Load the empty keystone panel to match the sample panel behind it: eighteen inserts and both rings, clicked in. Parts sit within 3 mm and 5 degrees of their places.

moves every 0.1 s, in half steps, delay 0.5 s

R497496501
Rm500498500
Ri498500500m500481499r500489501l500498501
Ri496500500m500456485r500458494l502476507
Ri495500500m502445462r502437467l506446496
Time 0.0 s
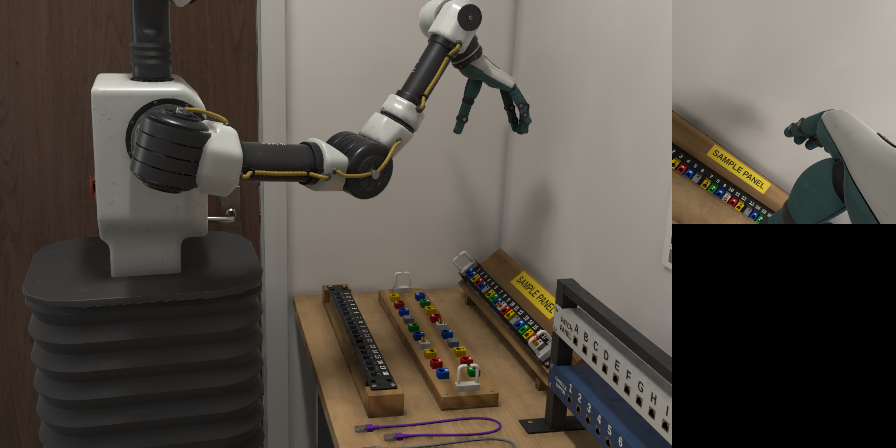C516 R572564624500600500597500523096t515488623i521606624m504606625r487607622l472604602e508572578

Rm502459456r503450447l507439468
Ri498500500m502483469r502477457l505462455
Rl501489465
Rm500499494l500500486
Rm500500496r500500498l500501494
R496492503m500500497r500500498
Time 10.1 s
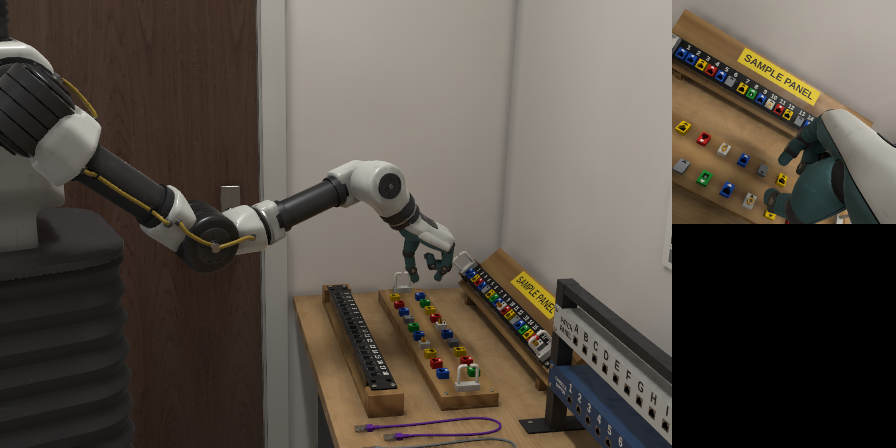C516 R543628597497598518599499517016t515525624i515568625m506544575r490540566l479539560e447596554

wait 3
R498536503
R501576503
R499606502
R500598500
R497562501
R496526500
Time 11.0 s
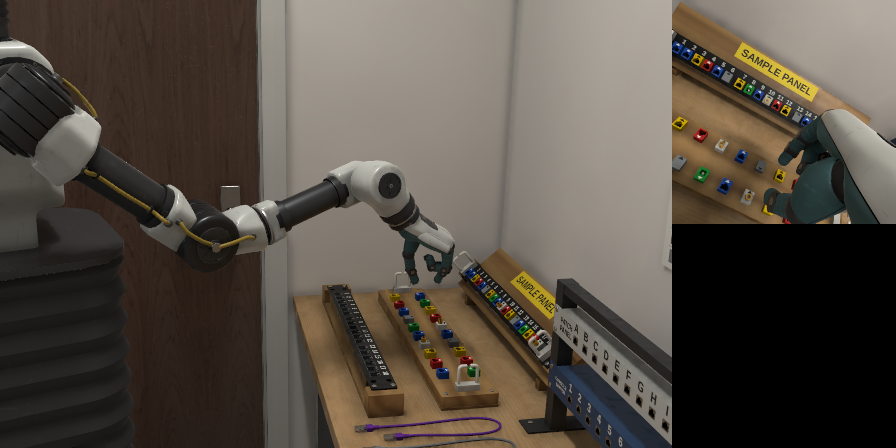C516 R543629597497598517599500516016t515525624i515568625m506544575r490540566l479539560e447596554

hold
hold
hold
hold
hold
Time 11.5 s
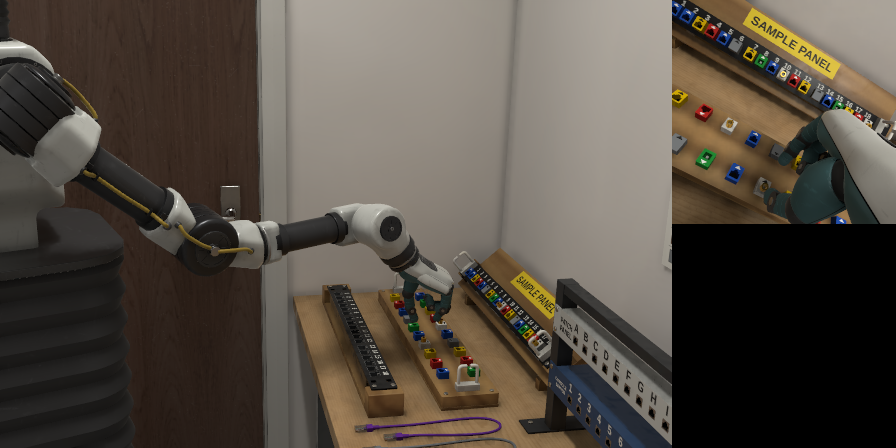C516 R543649597497598517599501516016t515525624i515568625m506544575r490540566l479539560e447597553

R500494500
hold
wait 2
R497520501
R497542501
R497550501
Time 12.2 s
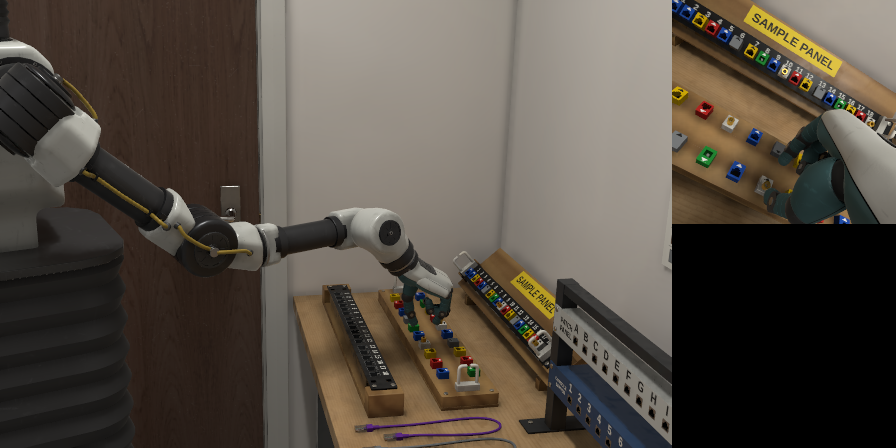C516 R543649597497598517599500516016t515525624i515568625m506544575r490540566l479539560e447597553

R500540500
R498530499
R497518501
R497506501
hold
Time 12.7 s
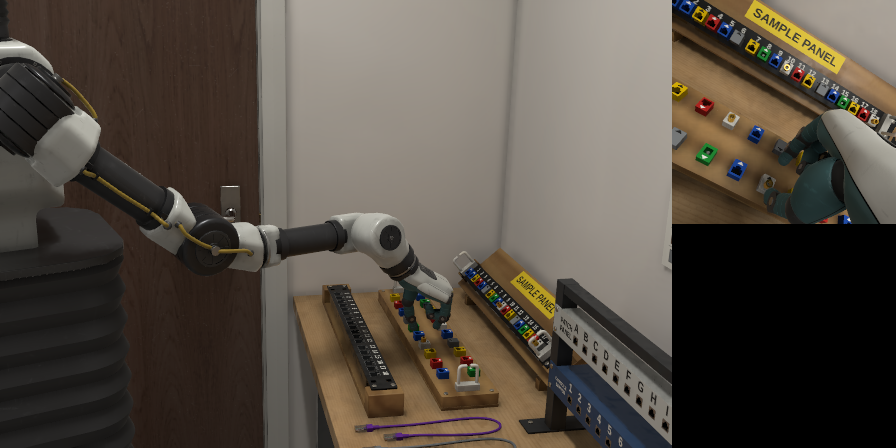C516 R543651597497598517599500516016t515525624i515568625m506544575r490540566l479539560e448597552

hold
hold
Rt500505500i500495500
hold
Rt500505500i500495500
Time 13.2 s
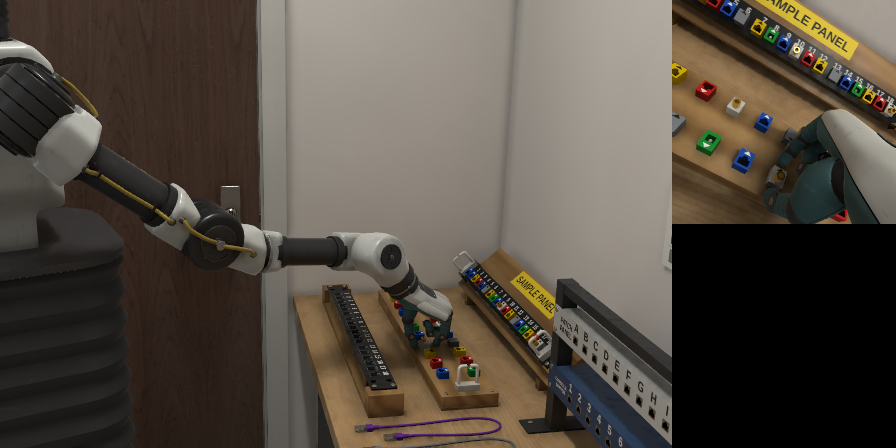C516 R543660597497598517599500516016t515525624i515568625m506544575r490540566l479539560e449595553

Rt500504500i501495500
Rt500502500i501495500
Rt500499500
Rt500505499i500496499m500500499r500500499l500500499
Rt501510497i501492497m500500497r500500497l500500498
Rt501514496i501490496l501500497
Rm500500497r500500497
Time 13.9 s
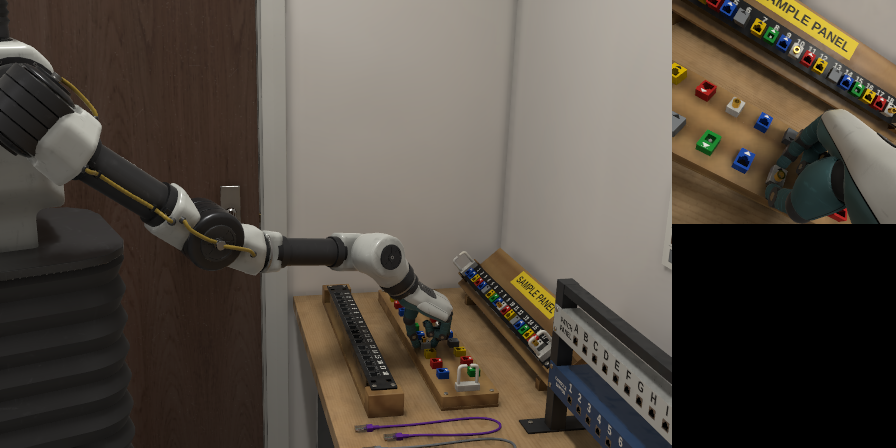C516 R543660597497598517599500516008t515530625i515563626m506544574r490540566l479539560e449595553

R496492500i502489497m500500497r500500497l501501497
R496484500m500500497r500500497
R496470500m500500497r500500497l500500498
R496452503i501488496m500500497r500501497l500500498
R491438495
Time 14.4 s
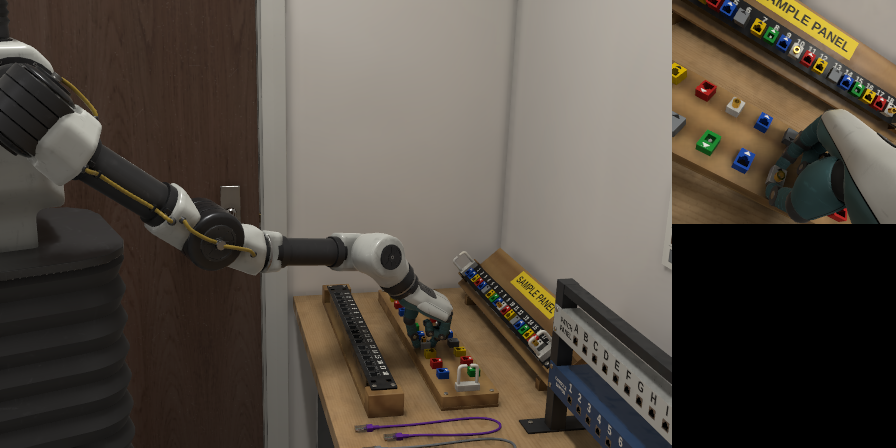C516 R543660597497598517599500516006t515531624i516561625m506544572r490540564l479539558e449595553

R485430482m500500497r500501497l500501498
R469440457
R451462432m500500497r500501498l500501498
R438482413
R434492404
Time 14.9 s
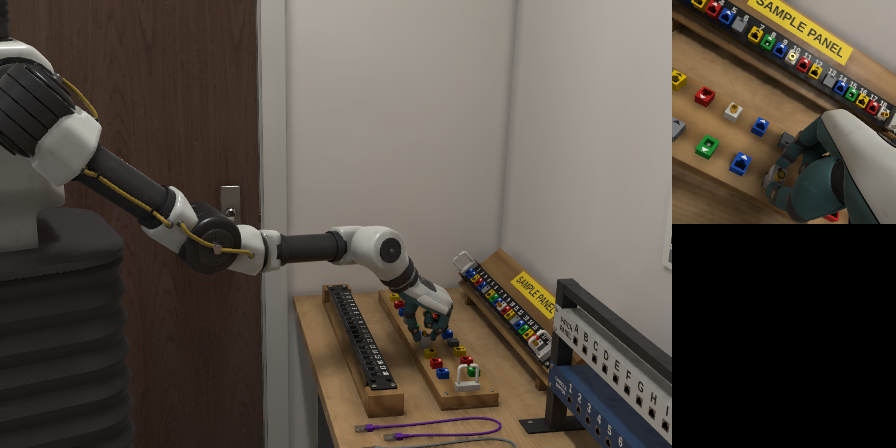C516 R543656597497598517599500516006t515532624i516561626m506544568r490540560l479540554e448596552

R433496406m500501499r499502499l500501499
R433498406
R438502413
R447510423
R462520445
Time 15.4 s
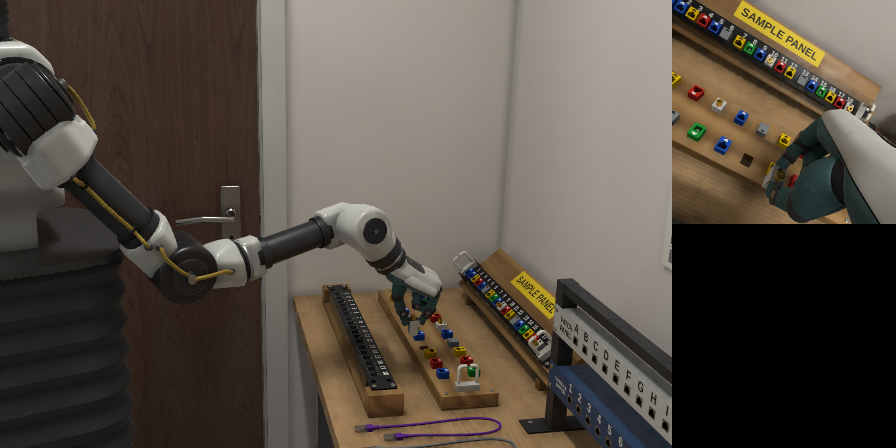C516 R535645586498598517599500515006t515532624i515561626m506544564r490541556l478541551e438608545

R479526472
R492522493
hold
R499502502498500499500
R499498502
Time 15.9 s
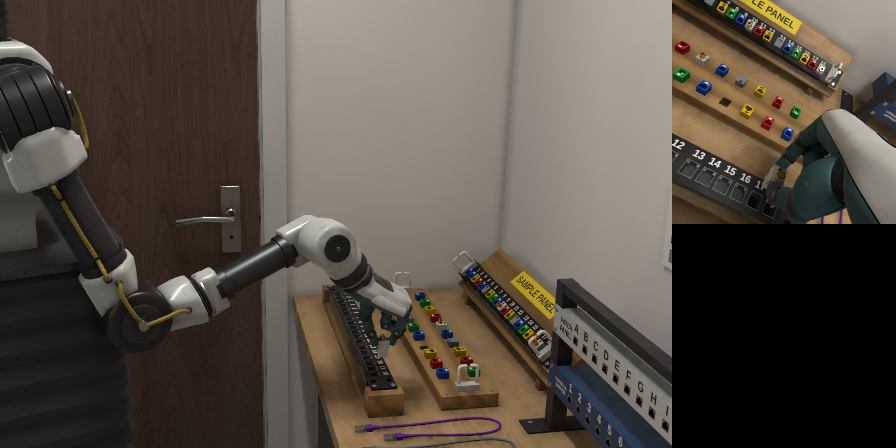C516 R521646564498598517599500516006t515532624i515561626m506545563r490543555l478542550e424619528

hold
hold
R499498502
R499500502501502498500
R499506502
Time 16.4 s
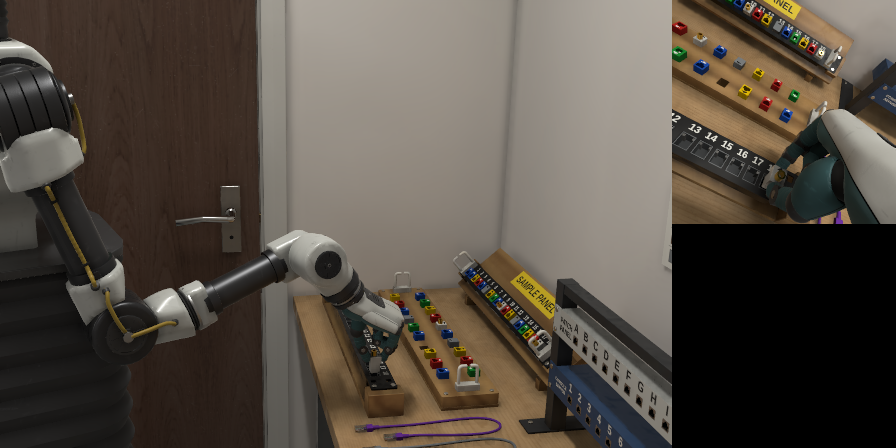C516 R518650560497598517599500516006t515532624i515561626m506545563r490543555l478542550e421621523

R497512501
R497518501
R497522501
R499518502
hold
hold
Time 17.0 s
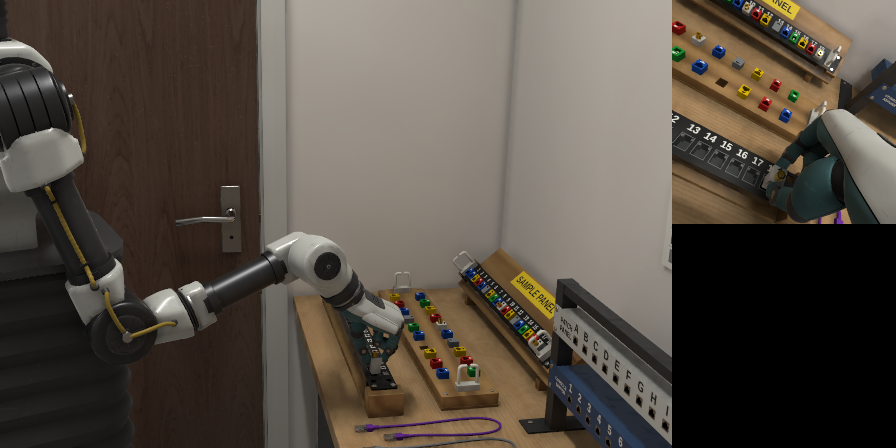C516 R518651561498598517599499515006t515532624i515561626m506545563r490543555l478542550e421621524

R497496501
hold
Rt501506498i501494498
Rt500499500i500499500
Rt500498500i500502500
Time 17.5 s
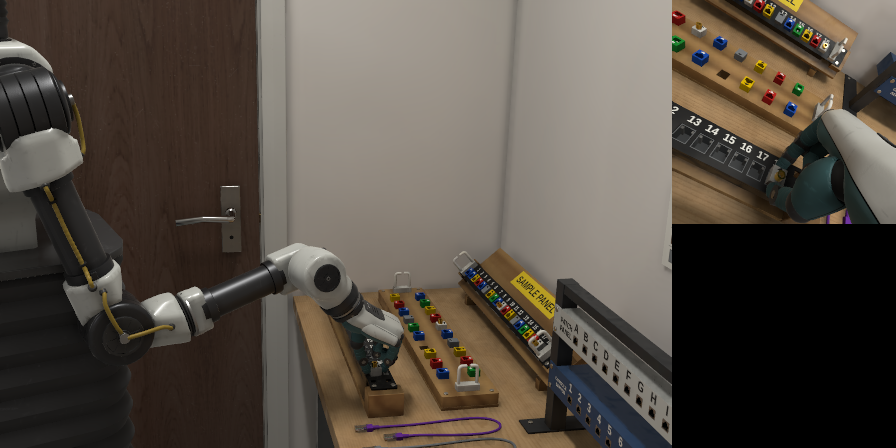C516 R518655561498598517599499515006t515532624i515561625m506545563r490543555l478542550e420621523

Rt500496500i500504500
Rt500494500i500507500m500500502r500499502l500499501
Rt500495500m500499506r501496504l501497503
Rt500498500m500499504r500499505l501498504
Rm500499507r500499503l501499506
R499484502r500501505
R502462501m500500505l500499504
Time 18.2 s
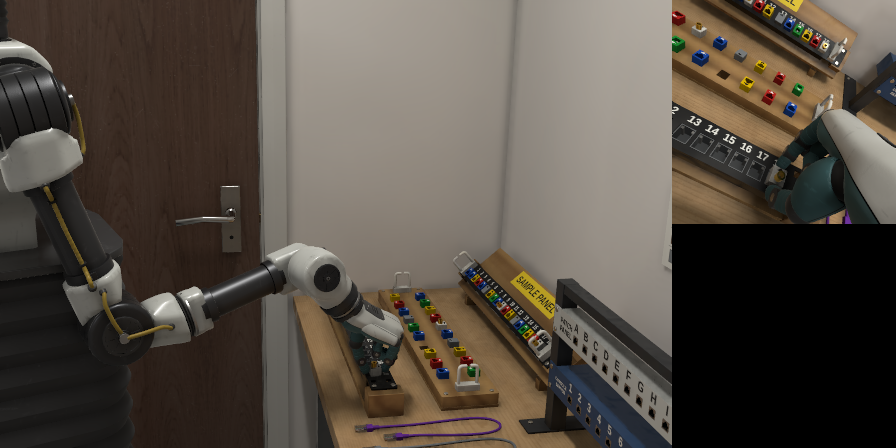C516 R518655561498598517599499515011t515528624i515564626m506545563r490543556l478542550e420621523

R511454504500498500500
R526470507499498502500m500500502r500500502
R528492507l501500501
R518506505
R503516499r500499501
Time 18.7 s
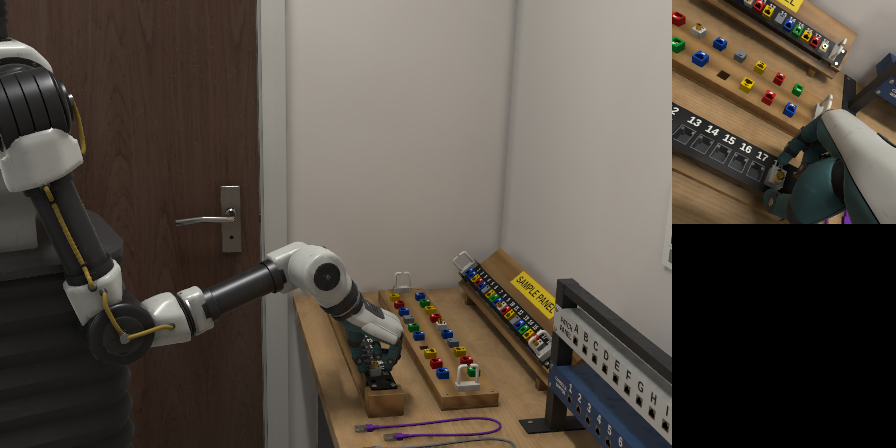C516 R518654561498598517599499515016t515525624i515569626m507544572r490541562l478540557e420621523

R495522497
R491526495
hold
R496524500
hold
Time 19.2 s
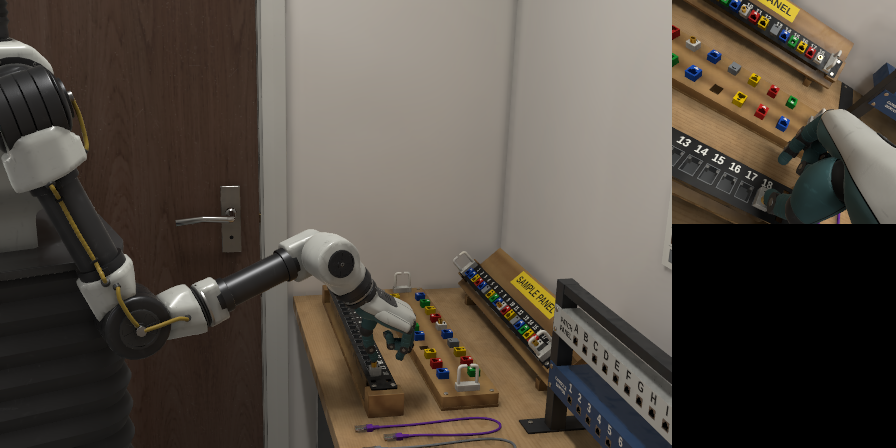C516 R523650561497599517599500516017t515525624i515569626m507543574r490541565l479539559e426619525

Rt497498501
hold
R496514503
R497504505t496498502
R499492506
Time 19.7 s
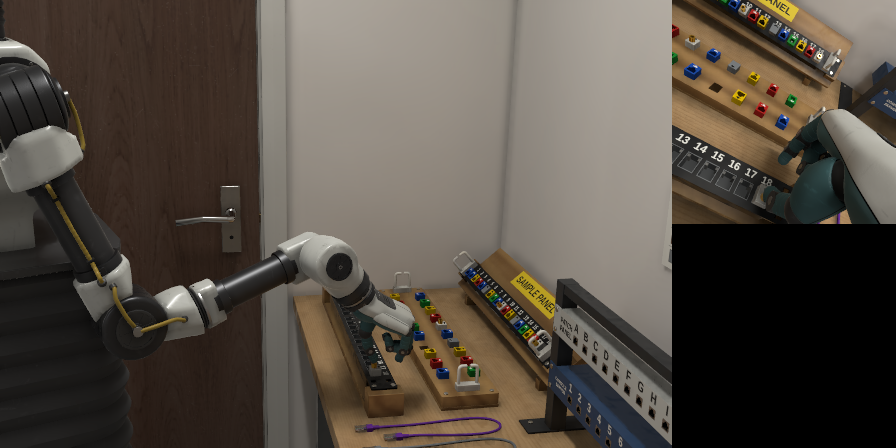C516 R523651561498598517599499516015t517527624i515569626m507543574r490540566l479539560e426619524

R502482508t496497501
R520482518
R542486532t501500499
R560494545t502501499
R569496552
R575500555
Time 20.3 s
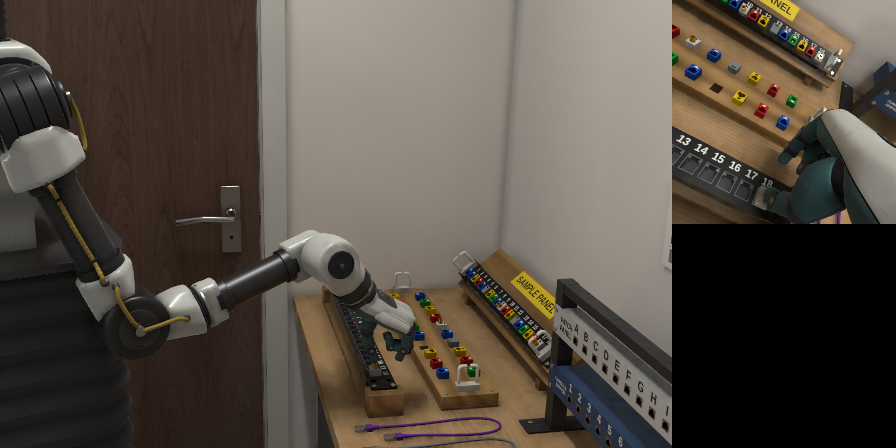C516 R523650561497599517599500516015t515526625i515569626m507543574r490540566l479539560e426619524

R572506551
R557522541
R539534529
R517544514
R504542505
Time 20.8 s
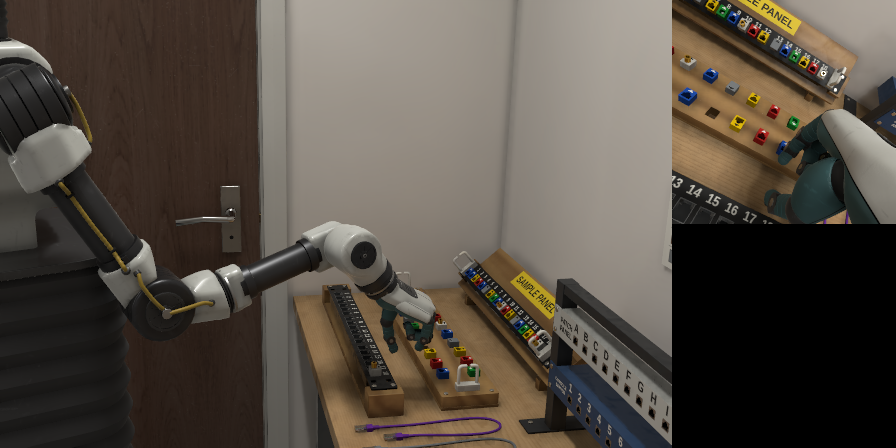C516 R533648569497599517599500516016t514525624i515569626m507543574r490540566l479539560e436614532

R497532501
R497520501
hold
hold
hold
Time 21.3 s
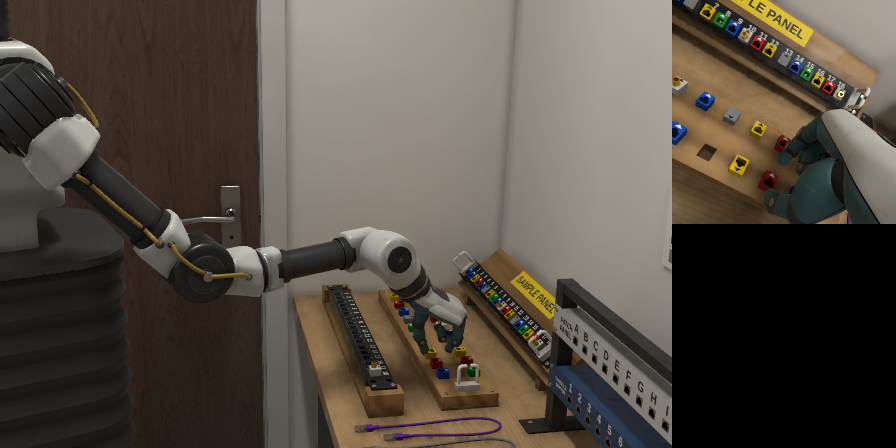C516 R546655577497599517599500516016t514525624i515569626m507543574r490540566l479539560e448603540

Rt501505500i500494500
hold
Rt500505500i500493500
Rt500504500i500493500
Rt500504500i501493500
Rt500501500i500496499
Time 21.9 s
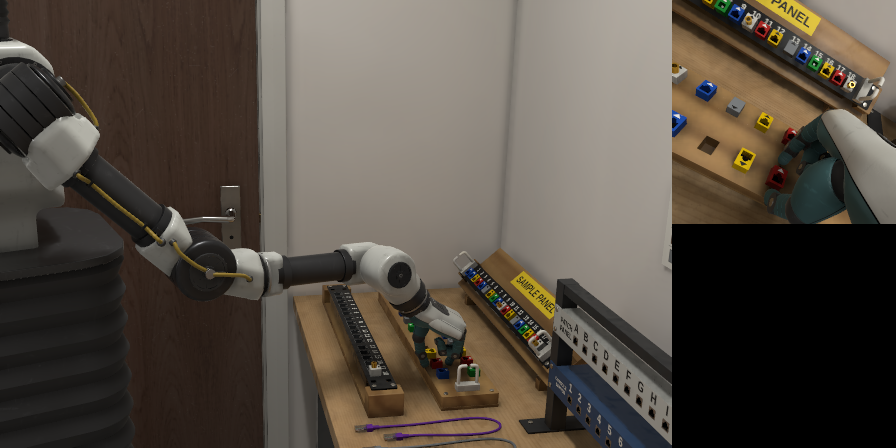C516 R546660578497599517599500516016t514525624i515569626m507543574r490540566l479539560e448603540

Rt501506498i501493497m500500499r500500499l500500499
Rt501511497i502489496m500500497r500500497l500500497
Rt501512496i502489496l501500497
R497488501t501513496i502488496m500500497r500500497
R497478501m500500497r500500497l501501497
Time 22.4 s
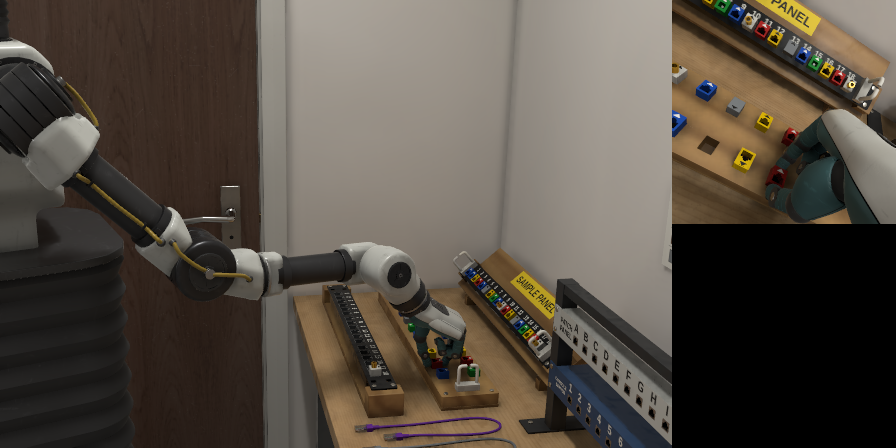C516 R546660578498599517599500516007t515530625i515561627m507544574r490540566l479539560e448603540

R497460501t501512497m500500497
R496446500t501511497m500500497r500500497l500500498
R484434496m500500497r500500497l500500498
R467434489
R439450478t501512497m500500497r500501498l500501498
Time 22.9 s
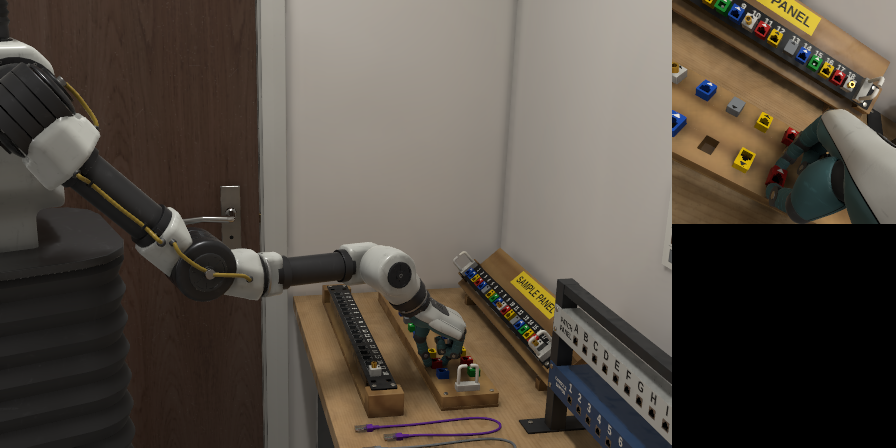C516 R546660577497599517599500516006t515531624i516560626m507544571r490540563l479539557e448603540

R415470467
R398488462m500500497r499501499l500501499
R398496462
R409506466m500501498r499501499l500501499
R426516473
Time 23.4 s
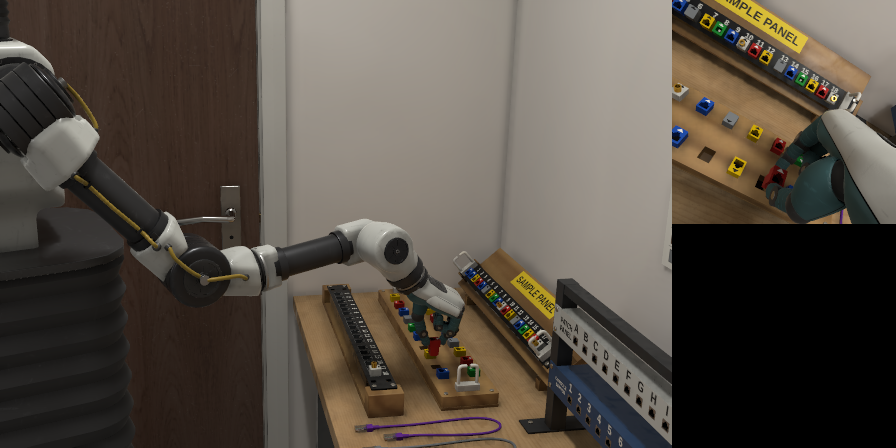C516 R544648577498599517599500516006t515531624i516560626m507544567r491540558l479540553e445606539

R456524485
R481526494r500502499
R496518500
hold
hold
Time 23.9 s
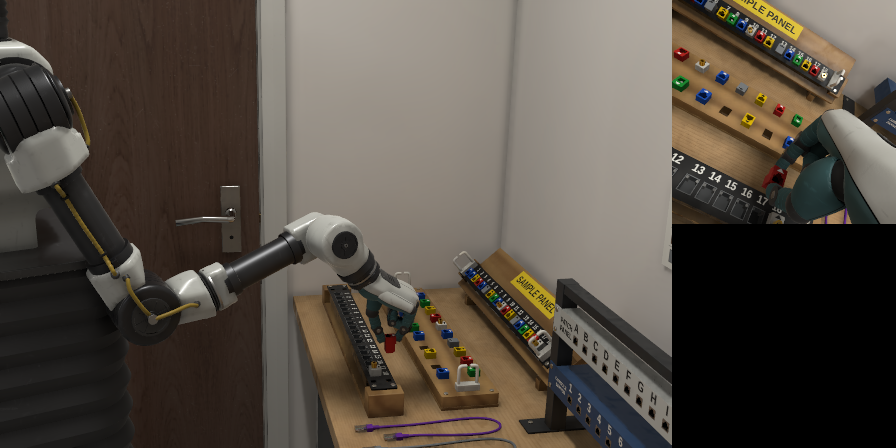C516 R523645568498599517599499516006t515531624i516560626m507544563r490541557l478541551e426618531

hold
R499498502
R499502502500502500500
R500506500
R499510502
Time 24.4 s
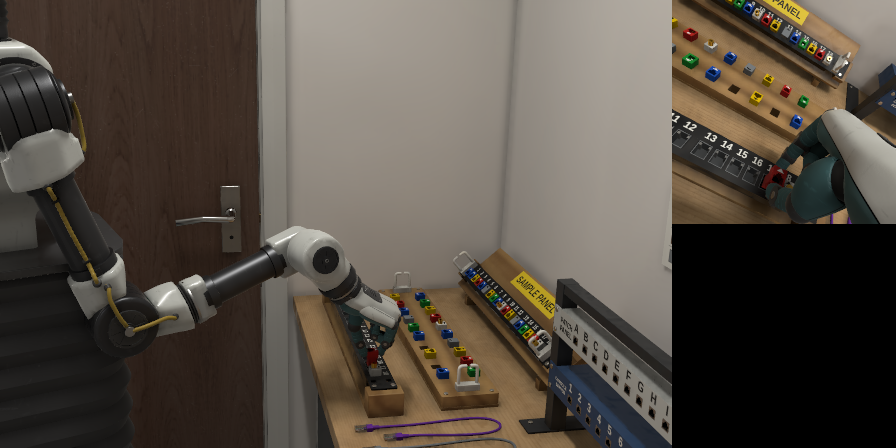C516 R517650566498599517599500516007t515531624i516560626m507545562r490543556l478541551e420620529

R499518502
R497524501
R497518501
hold
hold
hold
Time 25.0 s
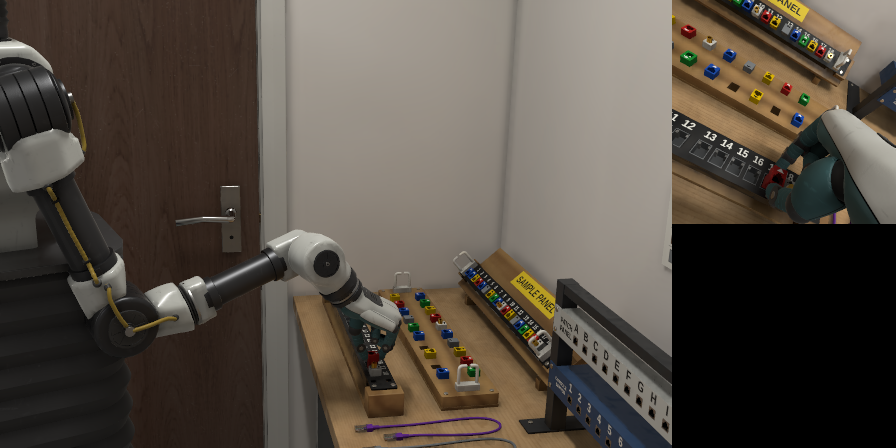C516 R518652566497599517599500515007t515531624i516560626m507545562r490543556l478541551e420620529

Rt501506498i501494498
Rt500501500i500499500
Rt500498500i500502500
Rt500496500i500504500
Rt500493500i499508500m500500502r500499502l500499501
Rt500495500i499507500m500497504r500500504l501497503
Rt500498500i499504500m500500505r500499505l501498505
Rt500501500m499500506r500497505
R500488500m500500503r500497504
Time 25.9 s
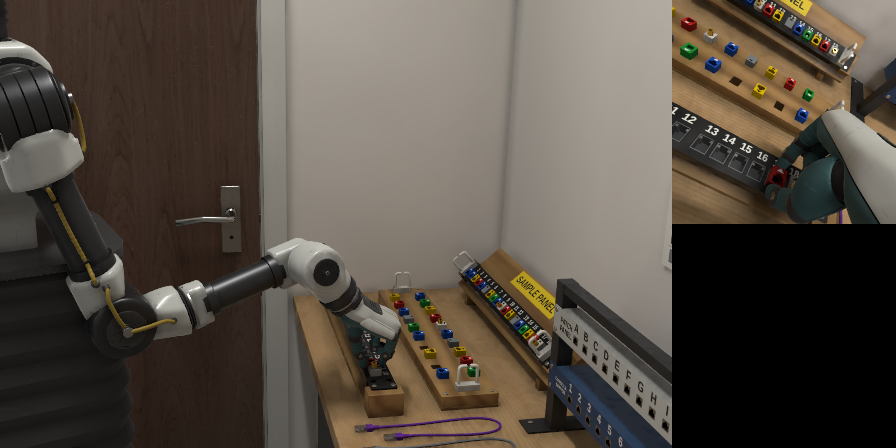C516 R518655566498599517599500515009t515530625i516561626m507545562r490543556l478541551e420620529

R502474501m500498504r500498503l500501503
R510468503500498500500m500499504r500500502
R521480507r500500502l500500502
R526494507l500500501
R516506504m500501502r500500501l500500501
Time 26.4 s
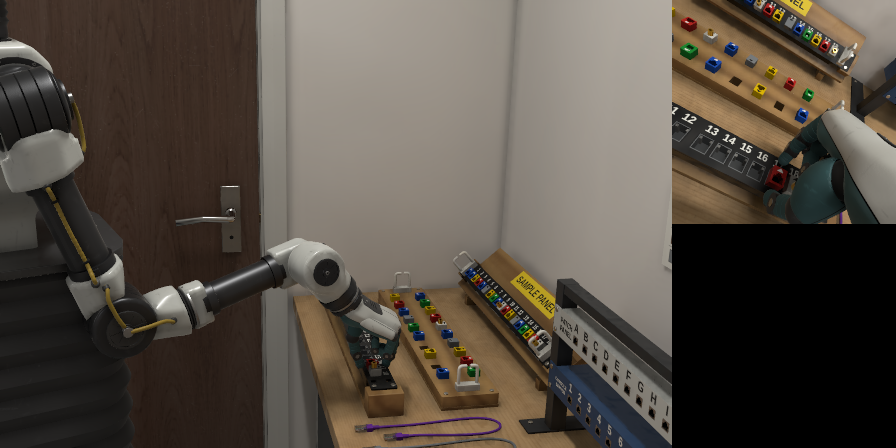C516 R518655566498599517599500515017t515524624i515569626m507544568r490541561l479539555e420620529

R503516499
R493530496
R490530494l501499501
hold
R492522498t498496501
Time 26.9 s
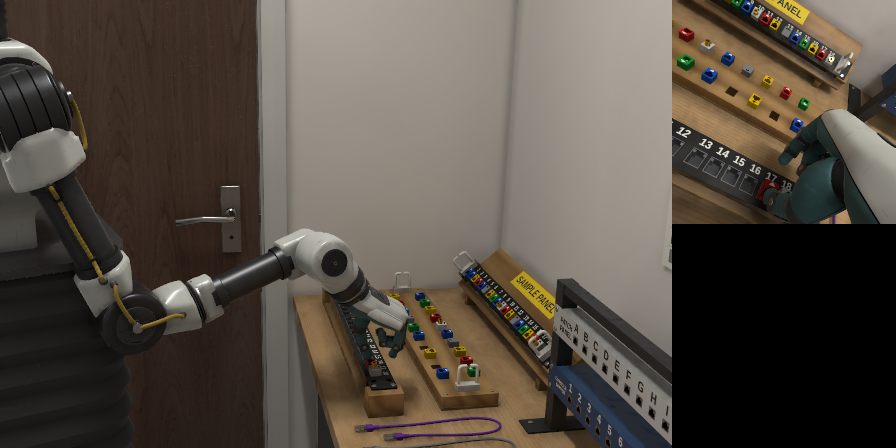C516 R521652567497599517599500516016t515525624i515569626m506543573r490540565l478540558e424619529

Rt496494501
Rt496493502
R496518500t495486502i500505500
R496506503t494476501i500512500
R499494506t494472500
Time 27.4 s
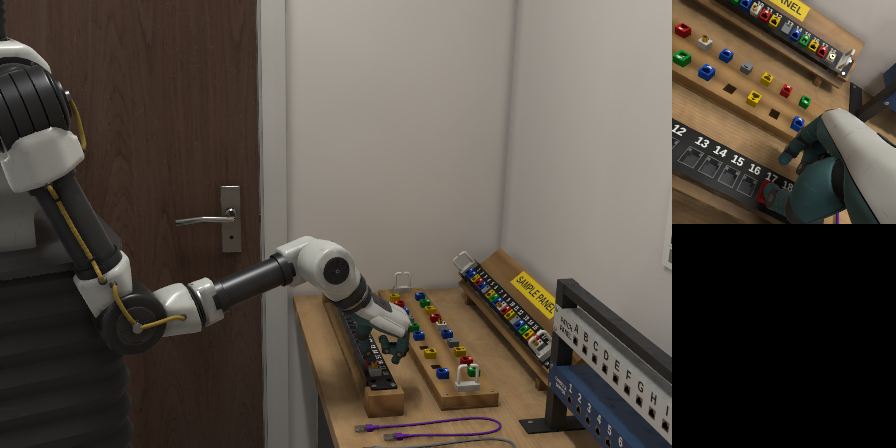C516 R521654566498598518599499516011t518530623i515569626m507543574r490540566l479539560e424619528

R497482505t494470500
R496472503t495471499
R512462495t496475499
R544452488t501504500
R579462477t503514501
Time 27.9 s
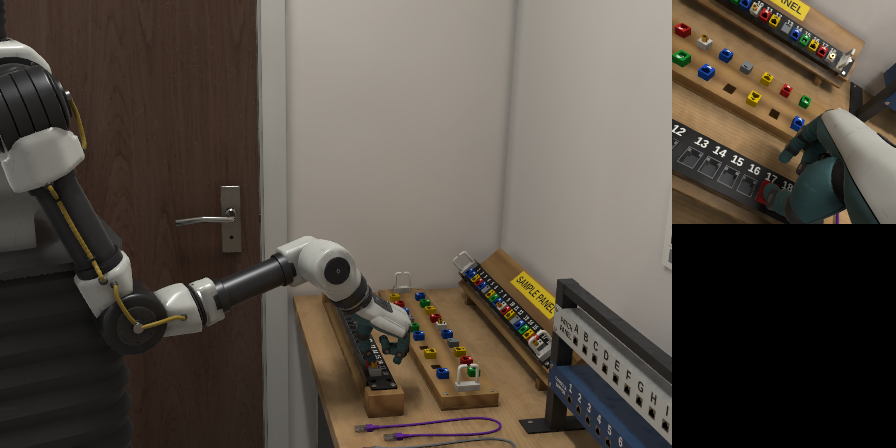C516 R522654566498598518599500516016t517528623i515574626m507543574r490540566l479539560e424619528

R603482470
R616494468t502508500
R614500467
R596510471
R574524477
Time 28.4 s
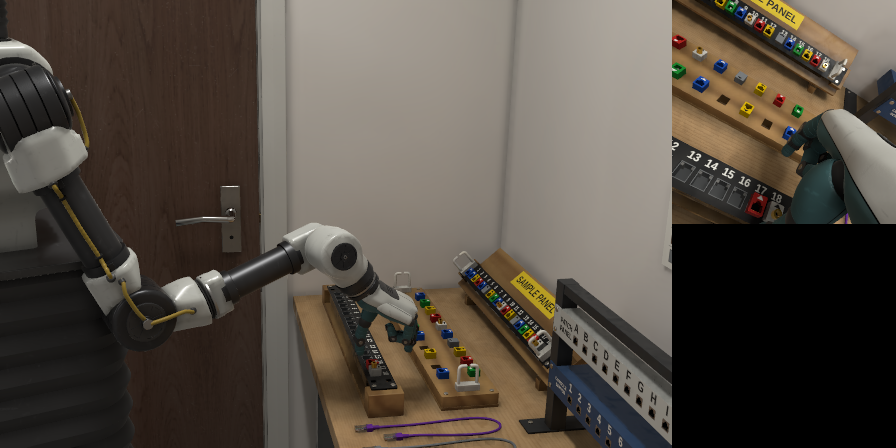C516 R525647566497598517599500516050t511498623i515581626m507543574r490540566l479539560e429617529

R542538487
R515544497
R499546502
R496540503
R496530500
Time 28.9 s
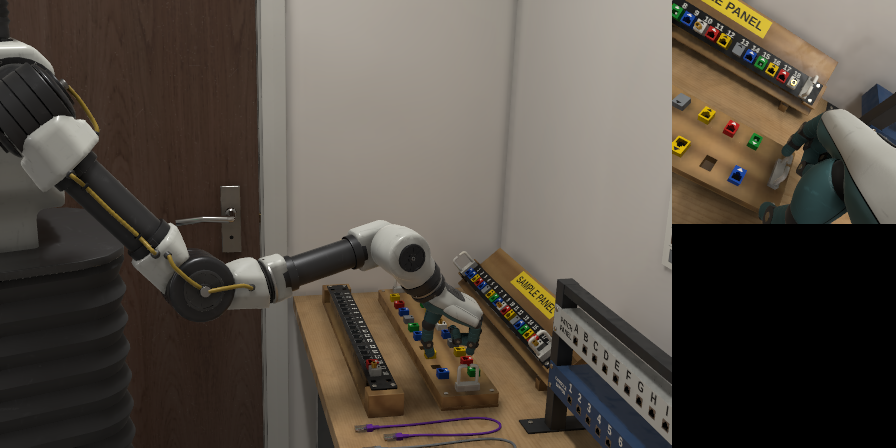C516 R551647558496598517599501516035t515512624i515581626m507543574r490540566l479539560e451604527

R496518503
hold
hold
hold
Rt500504501i500495500
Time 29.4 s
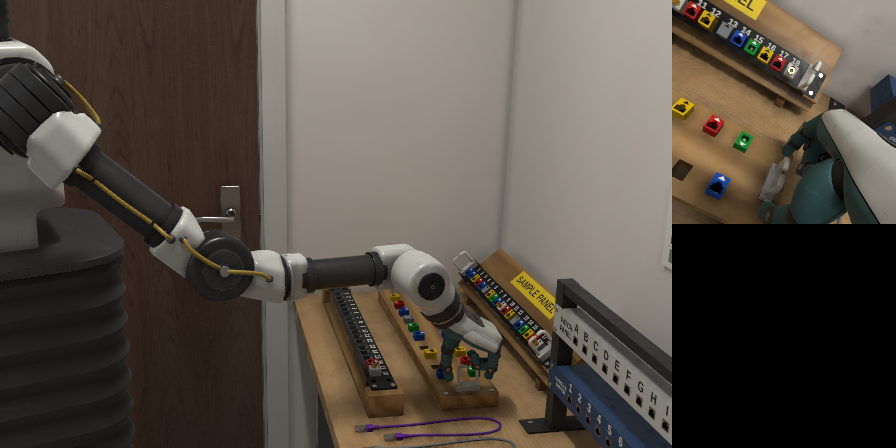C516 R557657556497598517599500516035t515512624i515581626m507543574r490540566l479539560e456599529

hold
R497496498i500494499
Rt500504500i500493500
Rt500505500i500494500
R497496501i500495500
Rt500501500i500496500
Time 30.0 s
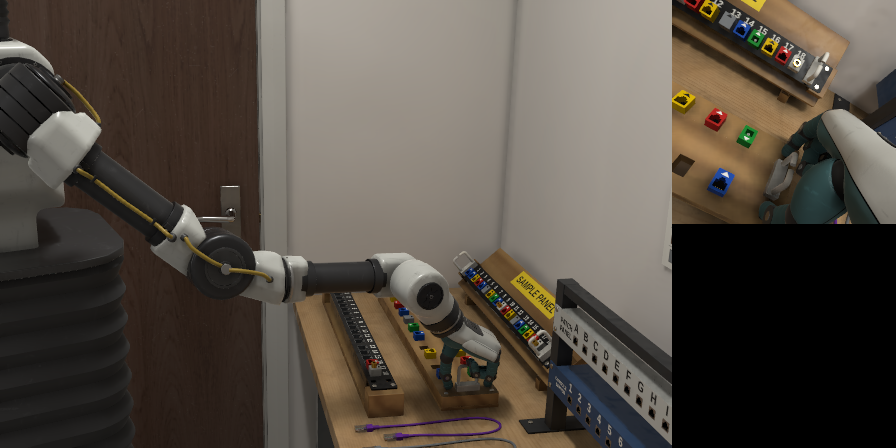C516 R557660557497598517599500516034t515513624i515580626m507543574r490540566l479539560e457598530

Rt501504499i501494499m500500499l500500499
Rt501509498i502490498m500500497r500501498l500500498
Rt501513497i502488497r500500497l501500497
Rm500500497r500500497
R496488503t501513498i501488497m500500497r500500497l501501497
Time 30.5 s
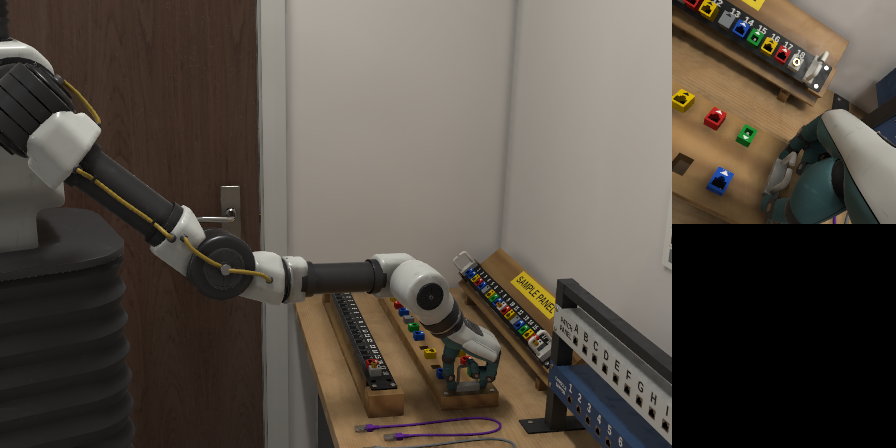C516 R557660556497599517599500516024t515519625i515571626m507543574r490540566l479539560e457599529

R497480501m500500497r500500497
R497466501m500500497r500500497l500500498
R494454499m500500497r500500497l500500498
R476442498
R451442498m500500497r500501498l500501498
R420456497
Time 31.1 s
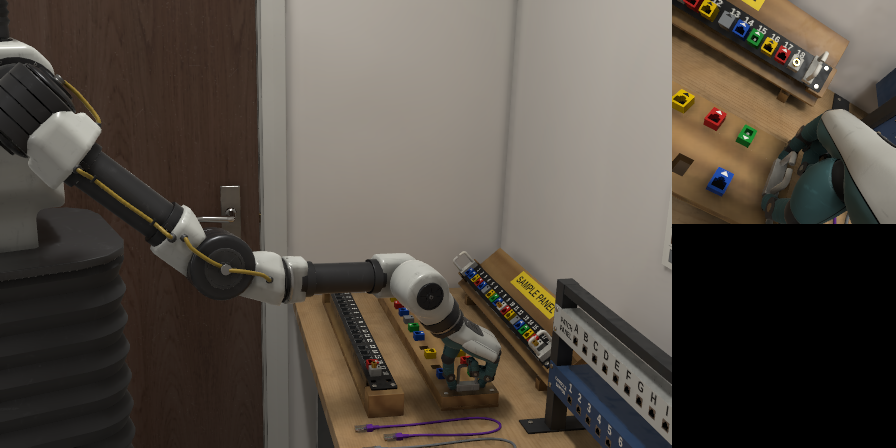C516 R557660556497598517599500516022t515520624i515570625m507543570r490540562l479539556e457599530

R393476495
R378492494m500501498r500501498l500501499
R378498494
R391508494
R411516496r499502499l500501499
